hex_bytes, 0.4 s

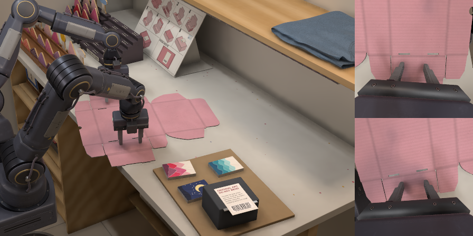R -135 1020 1538, -4 97 24, 98 0 19, 53. L -214 1021 1823, 5 97 -24, -98 0 -19, 51. Base. Camera 1043, 1 52 86, 100 -2 0

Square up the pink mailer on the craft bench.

7DE7F985C7FA80581B8477E47FF8597F47EC808883800800800
